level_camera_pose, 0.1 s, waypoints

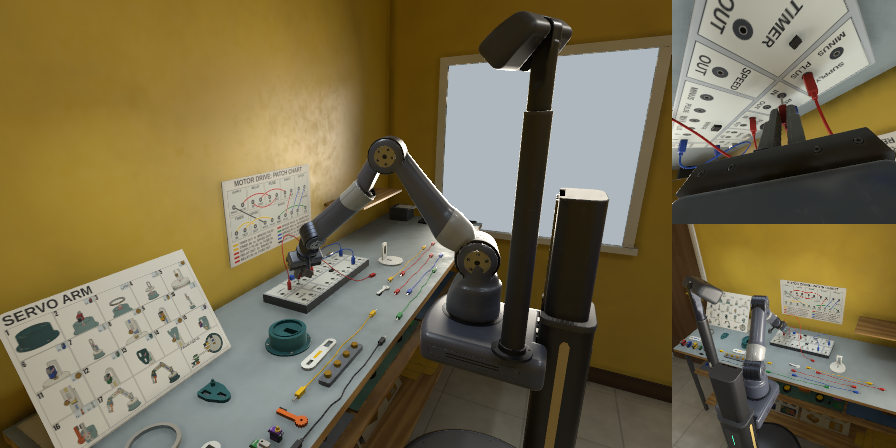R -143 531 1242, -28 80 54, -89 0 -45, 11. Base. Camera 606, -1 27 96, 100 3 0
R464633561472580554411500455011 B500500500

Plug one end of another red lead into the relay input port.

R464634561473580553411499455000
